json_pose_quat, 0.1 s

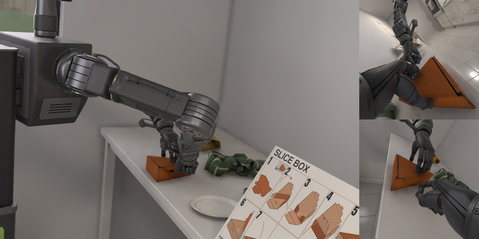R 476 -170 894, -6 20 -98, 83 56 6, 0, tips 28 66 80, 24 93 102, 5 34 53, -8 32 49, -19 32 46. L 532 -46 917, -7 -25 -97, 26 93 -26, 67, tips 13 1 105, 18 -80 106, 3 -78 106, -10 -80 102, -23 -81 89. Base. Camera -607 -1319 1469, 66 72 -23, 75 -66 10
{"right": {"position": [0.476, -0.170, 0.894], "rotation": [0.076, -0.462, -0.880, -0.075], "gripper": 0.000, "thumb": [0.028, 0.066, 0.080], "index": [0.024, 0.093, 0.102], "middle": [0.005, 0.034, 0.053], "ring": [-0.008, 0.032, 0.049], "little": [-0.019, 0.032, 0.046]}, "left": {"position": [0.532, -0.046, 0.917], "rotation": [0.016, -0.133, -0.982, 0.130], "gripper": 0.067, "thumb": [0.013, 0.001, 0.105], "index": [0.018, -0.080, 0.106], "middle": [0.003, -0.078, 0.106], "ring": [-0.010, -0.080, 0.102], "little": [-0.023, -0.081, 0.089]}, "base": [0.000, 0.000, 0.000]}

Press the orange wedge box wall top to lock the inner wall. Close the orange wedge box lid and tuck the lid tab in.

{"right": {"position": [0.476, -0.172, 0.900], "rotation": [0.068, -0.464, -0.882, -0.051], "thumb": [0.027, 0.066, 0.080], "index": [0.024, 0.092, 0.102]}, "left": {"position": [0.531, -0.045, 0.918], "rotation": [0.017, -0.133, -0.981, 0.139], "gripper": 0.066, "thumb": [0.014, 0.000, 0.105], "index": [0.018, -0.079, 0.106], "middle": [0.004, -0.079, 0.106], "ring": [-0.010, -0.081, 0.102], "little": [-0.023, -0.081, 0.090]}}
